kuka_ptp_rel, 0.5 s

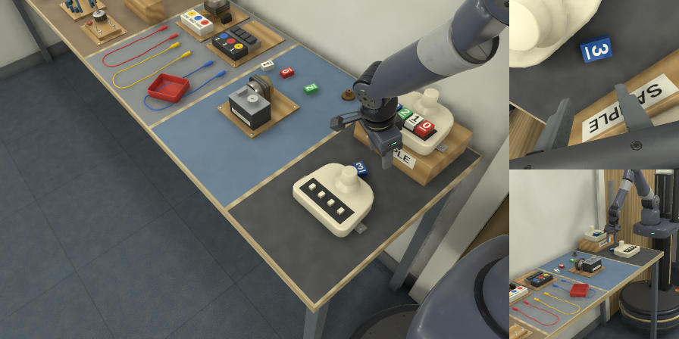R joints 8 42 99 -19 43 -62, 445 -105 71, -8 -21 -97, 93 -38 0, 50. Torso joints 545. Base. Camera 136 463 790, 51 -35 -78, -63 -77 -6

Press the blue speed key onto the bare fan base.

PTP_REL {A1 1.53, A2 1.16, A3 -1.42, A4 10.00, A5 -2.74, A6 -7.19}
